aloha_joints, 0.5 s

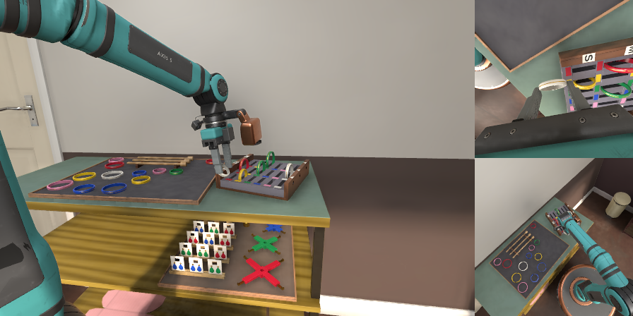R joints 42 -9 120 -9 69 85, 397 -351 84, -9 -13 -99, 83 -55 0, 50. Camera -341 -292 314, 95 -13 -27, -14 -99 -3
[0.737, -0.162, 2.087, -0.165, 1.199, 1.476, 0.46]

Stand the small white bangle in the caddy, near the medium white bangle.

[1.085, 0.037, 1.880, 0.198, 1.328, 1.044, 0.43]
